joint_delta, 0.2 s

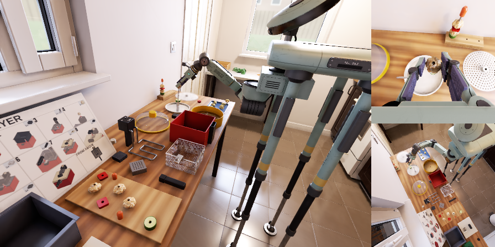R joints 84 78 -58 116 76 -87 -159, 728 -228 175, 65 3 -76, 6 -100 1, 36. Torso joints 619. Base. Camera 248 925 546, 29 -83 -48, -93 -37 7

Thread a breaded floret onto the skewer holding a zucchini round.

R520473460520472528497498 T499 B500500500
